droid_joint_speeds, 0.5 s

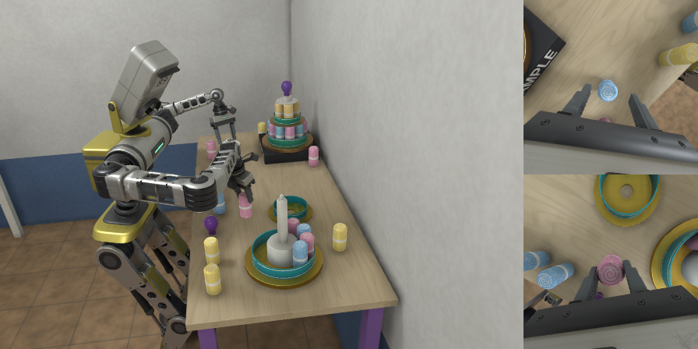R joints 91 17 -93 108 -98 75 36, 387 42 930, 14 21 -97, 83 -56 0, 44. L joints 114 124 -100 114 -85 96 -54, 222 509 945, 18 -20 -96, -72 -69 1, 68. Torso joints 388. Base. Camera 651 -1176 1707, -14 86 -48, 99 14 -5

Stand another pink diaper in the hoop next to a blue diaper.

[0.11, 0.65, 0.14, 0.15, 0.27, 0.11, -0.53, 0.63, -0.02, 0.03, -0.09, -0.03, -0.05, -0.09, -0.07, 0.38, 0.000, 0.000, 0.000, 0.000]
